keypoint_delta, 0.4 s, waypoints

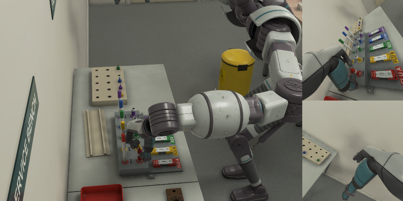R -81 731 1902, 0 100 0, -99 0 -11, 119, tips 21 -14 152, 30 130 154, 6 130 155. L -36 945 1065, -14 99 -4, 57 5 -82, 19, tips 24 -31 134, 25 -85 135, 9 -54 92. Camera 1014, 1 57 82, 100 -1 0

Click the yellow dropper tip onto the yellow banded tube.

R500500501t500500500i500500500m500500500 L499491501499501502504501495t500500500i500500500m500500500
